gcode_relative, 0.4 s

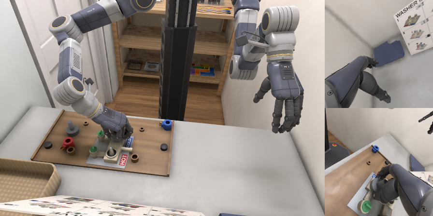R 422 -334 50, -1 0 -100, 13 99 0, 39, tips 15 19 124, 24 72 125, 6 73 125, -10 40 61, -21 40 55. L 582 81 257, 1 -2 -100, -100 2 -1, 96, tips 15 12 123, 21 -106 124, 4 -106 125, -13 -107 122, -28 -104 102. Base. Camera 965 -286 657, -73 15 -67, 17 99 4

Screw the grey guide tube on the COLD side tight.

T1 G91 G1 X-0.6 Y-0.3 Z-0.1 A-0.4 B0.3 C-41.2 S23.6
T1 M100 (ring) 0.1 0.9 -3.4
T1 M100 (little) -0.7 0.6 -2.9
